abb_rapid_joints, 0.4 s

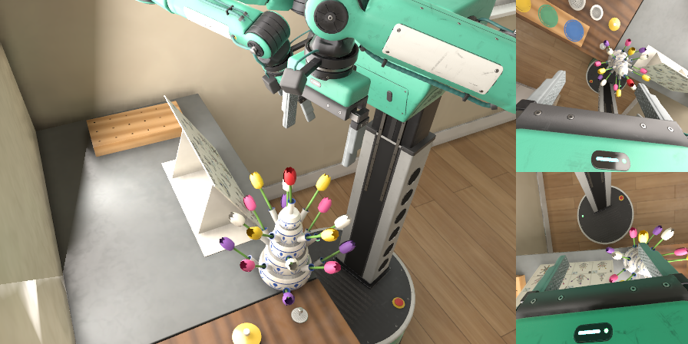R joints 98 36 -92 134 119 -79 -71, 293 -82 1232, -39 9 -92, 23 97 0, 110. L joints 116 40 -89 100 -67 103 -117, 540 179 1419, 1 -1 -100, 0 -100 1, 110. Torso joints 833. Base. Camera 988 508 1862, -51 -52 -69, -73 69 2
T_ROB_R: MoveAbsJ [97.9,36.2,-91.9,134.5,118.7,-79.2,-71.3], vmax, fine, tool0;
T_ROB_R: g_MoveTo 109.8;
T_ROB_L: MoveAbsJ [116.5,40.0,-89.3,100.2,-66.7,102.9,-117.0], vmax, fine, tool0;
T_ROB_L: g_MoveTo 110.0;
Set_torso [832.6];
Set_base [0.0,0.0,0.0];

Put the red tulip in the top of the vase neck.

T_ROB_R: MoveAbsJ [97.8,36.6,-92.0,134.9,118.8,-79.2,-71.2], vmax, fine, tool0;
T_ROB_R: g_MoveTo 110.0;
T_ROB_L: MoveAbsJ [116.4,40.0,-89.3,100.3,-66.8,102.8,-116.9], vmax, fine, tool0;
Set_torso [833.5];
Set_base [-0.1,0.0,0.0];
